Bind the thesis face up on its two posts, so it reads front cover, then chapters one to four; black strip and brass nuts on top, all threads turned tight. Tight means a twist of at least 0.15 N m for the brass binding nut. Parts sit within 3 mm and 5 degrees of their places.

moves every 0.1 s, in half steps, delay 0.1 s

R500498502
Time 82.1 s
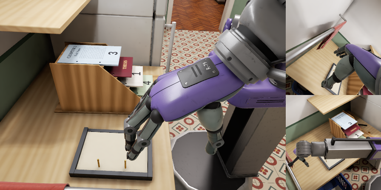C538 R512557292500600500400500491093t515490622i521603619m504605623r487605619l472601598e549516320

B498501498
B491504493
B482508487
B473513480
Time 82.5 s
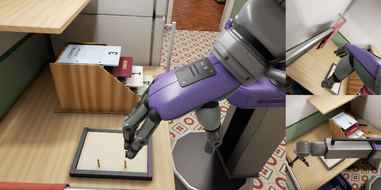C538 R512558293500600500400500492093t515490622i521603619m504605623r487605619l472601598e549516320

B464518473
B456522467
B450525462
B445527458
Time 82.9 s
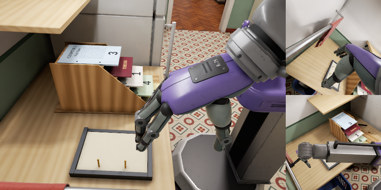C538 R516558295500600500400500500093t515490622i521603619m504605623r487605619l472601598e555516320

B440530455
B437532452
B435534451
B434534450
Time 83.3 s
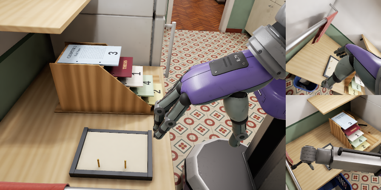C538 R523557299500600500401500513093t515490622i521603619m504605623r487605619l472601598e564516318

B436533451
B438532452
B441530455
B446527459
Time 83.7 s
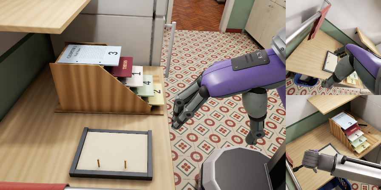C538 R530557302500600500404500527093t515490622i521603619m504605623r487605619l472601598e573516316

B453523464
B460520469
B467516475
B476512482
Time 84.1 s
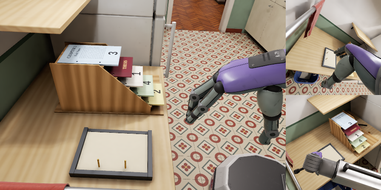C538 R535557304500600500407500536093t515490622i521603619m504605623r487605619l472601598e580516313

B485507489
hold
hold
hold
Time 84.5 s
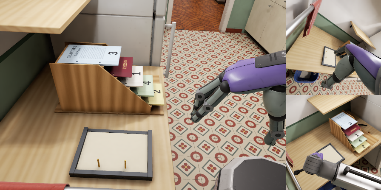C538 R537557304500600500408500538093t515490622i521603619m504605623r487605619l472601598e583516312

hold
hold
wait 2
R502496502
R502486502e498490498
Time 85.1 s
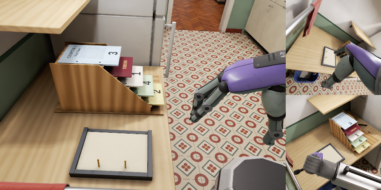C538 R537557304500600500408500538093t515490622i521603619m504605623r487605619l472601598e583516312

R502470502e498474498
R500454502e498458496
R500444502e498448496
R502442502e498446498
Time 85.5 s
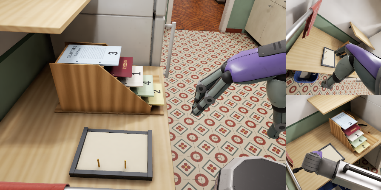C538 R537552304500600500408500538093t515490622i521603619m504605623r487605619l472601598e583511312

R502446502e500450496
R502452502e500454498
R502456502e498458498
R502462502e500462498
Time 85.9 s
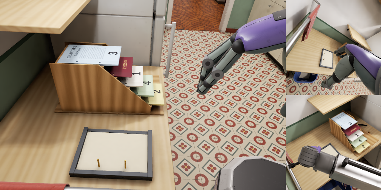C538 R537542304500600500408500538093t515490622i521603619m504605623r487605619l472601598e582500311

R502472502e500474496
hold
hold
R500498502
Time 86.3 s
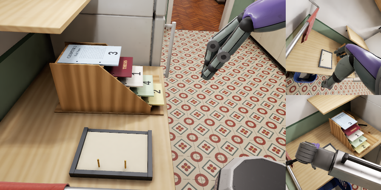C538 R537536304500600500408500539093t515490622i521603619m504605623r487605619l472601598e583495312

hold
hold
hold
hold
Ri501500500m501500500r500487503l500496502
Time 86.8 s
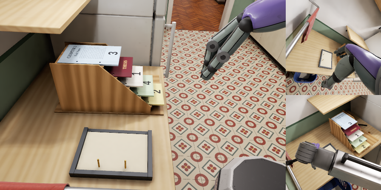C538 R537536304500600500408500538093t515490622i521603619m504605623r487605619l472601598e583495312

Ri502500500r500461499l501477507
Ri502500500m502500500r502436478l506450499
Rr503444462l509442479
Rr503466461l508455468
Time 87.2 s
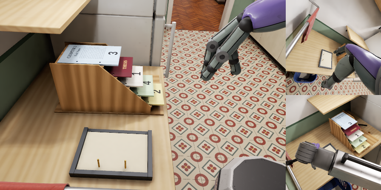C538 R537536304500600500408500538093t515490622i523603619m505605623r489553612l475565604e583495312

Rl505479475
Rl502495490
Rt500501500i500499500m500499500r501499496l502499493
R498504510498502500500t500505500i500496501m500496500
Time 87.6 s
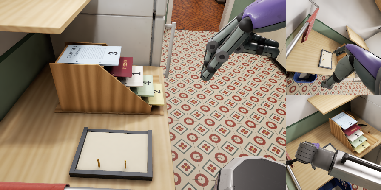C538 R537536304500600500408500538093t515490622i523603619m506605623r491532580l480533575e583495312

R492512518496504498500t500508500i500493502m500492500
R482530536490510496500t500510500i500491503m500490500
R470546554486516494500t500511500i500492503m500489500
R462564578480524490500t500511500i500491502m500489500
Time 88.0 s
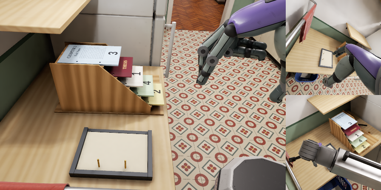C538 R534541308502600496410503543081t515499622i523595622m506596623r492532578l482533570e580497315

R458576594474528488500t500511500i500492501m500489500
R458580606472532488500t500509500i500490501m500489500
R462582612470536490500t500507500i500490500m500489500
R467580616470538490500t500505500i500489500m500489500
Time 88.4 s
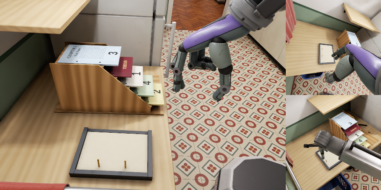C538 R526556326507597477421519558056t515512622i523584623m506582623r492532578l482533570e570508333

R473580618470540490500t500505500i500491500m500489500
R479576620470540490500t500506500i500491500m500489500
R485574622468542490500t500507500i500491500m500495500
R491572624466544490500t500507500i500493500m500495500
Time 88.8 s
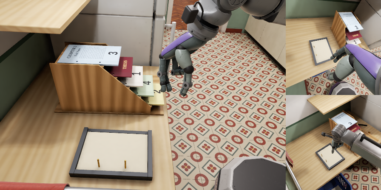C538 R520572349504589455441539571037t515518622i523572623m506568623r492532578l482533570e562521358

R497572626466548490500t500508500i500493500m500496500
R503568628466548492500t500509500
R509566630466550492500t500505500
R515562632464552492500t500505500
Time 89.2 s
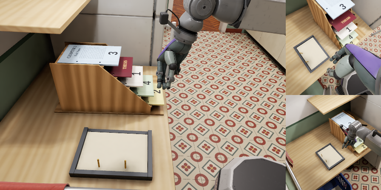C538 R519587374491575435468560573021t515528622i523564623m506564623r492532578l482533570e560534385

R519558630464554492500t500504498i500497499m500497499r500500499
R525556632464556492500t500502500i501500500m501500500r499500500
R531552630464556494500i500501500
R537550630464556494500m500501500
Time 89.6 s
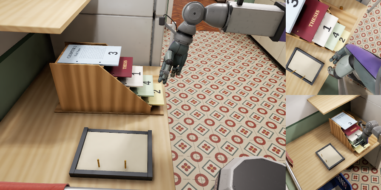C538 R522598399468557425498579561016t516532622i524562623m506563623r491532578l482533570e566546412

R543548628462558494500
R541542616464554496500
R534540604468548496500
R512540574478534498500
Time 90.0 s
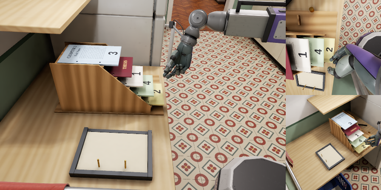C538 R528607424440539430520592535017t515531622i523564623m506563623r491532578l481533570e578558436

R488544546488522498500
R468544520494512498500
R458542508
R462534500
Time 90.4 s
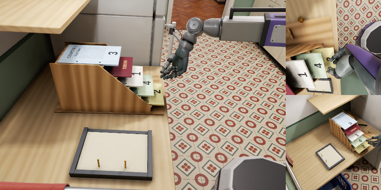C538 R525616433431534436525594523017t515531622i523564623m506563623r491532578l481533570e579568446

R472524500
R486512500
R496504500
hold
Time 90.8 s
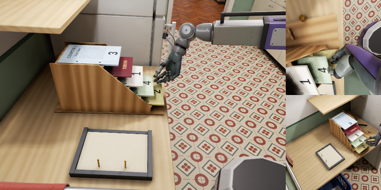C538 R519621433431534436525594523017t515531622i523564623m506563623r491532578l481533570e572572447

hold
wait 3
R504496500
hold
hold
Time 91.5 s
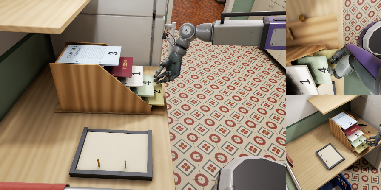C538 R519621432431534436525594523017t515531622i523564623m506563623r491532578l481533570e572573446

R502496502
hold
hold
R490504498
R476508496500502500500
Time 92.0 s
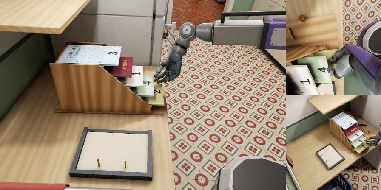C538 R520620433431534436525594523017t515531622i523564623m506563623r491532578l481533570e572572446

R464506498
R462502500t500503499i500499500m500499500
R464500500t500506499i500496499m500496500
R470498500
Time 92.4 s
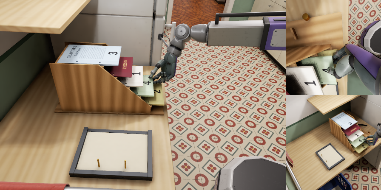C538 R513622432431534436526594523017t515532622i523564623m506563623r491532578l481533570e566574446

R482498500i500501500m500496500
Rt499503500m500496500
Ri500504501m500496501
Rt500503500m500495500
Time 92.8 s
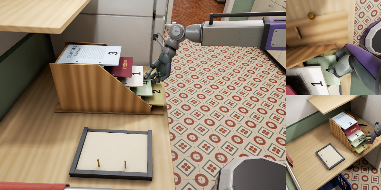C538 R509622432431534436526594523008t515537621i523563623m506558623r491532578l481533570e562574446

Rt501502499i500499500m500498499
R504496500t501509496i499494499m500495497r501499496l501499498
R514494500t502516493i499491498m499492495l502499496
R528490502500500502500t502516493i499492498m499491495r500499496
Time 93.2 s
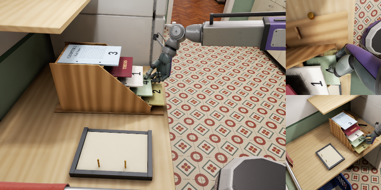C538 R509622432431534437526594523006t515539621i523563623m506557623r491531577l482532569e562574446

R546490502498500506500t502517493i499493498m499490495r500499496l502500496
R558490502496500512500i500496499r500499496l501499496
R564494502492498520500r500499496l501499496
R568498502490498526500r500499496l501499496
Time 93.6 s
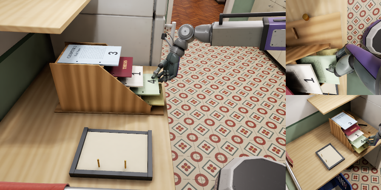C538 R518620432429529436520596521002t516541621i523559622m506556623r492530572l483531564e571574446

R570498502486498532500r500499496l501500496
R574498504486498534500r500499496
R578498504484494536500t501515493m499489495r500499496l500500497
R582498504482490534500r500500496
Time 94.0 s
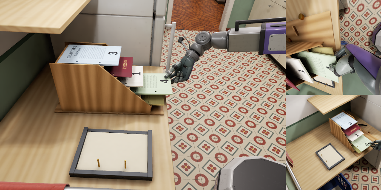C538 R532619432426507433498599512001t516541621i523559622m506556622r492529568l484531559e591580448

R578494504482480530500
R570492506484472522500
R558492506486464516500t500515493r500500497
R550490504486460510500
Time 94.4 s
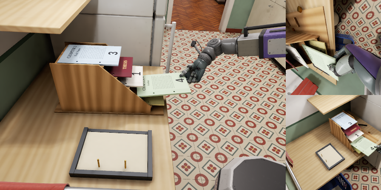C538 R547618433437486424479598499002t516541621i523559622m505555622r492529566l483531557e606588454

R542490496488458506500
R538490484490458504500
R526490452492464502500t498516493i499494499m501493497
R514490420496472500500
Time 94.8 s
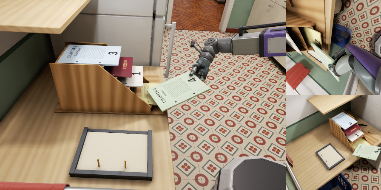C538 R556616430460477411476596486002t518540621i523561622m505553621r492528564l483531557e605591463

R506492396498478500500t497517492m500494498
R501492384498482500500
R495494382500484498500
R485492384500490498500
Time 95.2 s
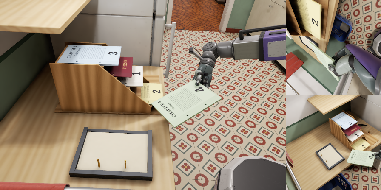C538 R557614409473476407479596481002t517539622i523560622m505553622r492528564l483531557e601591451

R464492394502500500500
R440492404502512500500
R418492420504524502500t496517492
R406490432504534502500
